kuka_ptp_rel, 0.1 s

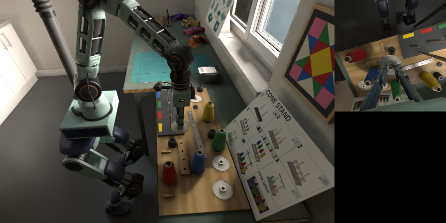R joints -20 17 -50 111 15 59 -36, 418 -164 176, 0 -1 -100, 0 100 -1, 23. Torso joints 277. Base. Camera 352 -696 727, 2 74 -67, 100 -6 -3

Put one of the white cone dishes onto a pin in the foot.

PTP_REL {A1 -4.43, A2 -1.68, A3 -0.91, A4 2.61, A5 -1.16, A6 -1.43, A7 3.72}
GRIP(12.9)
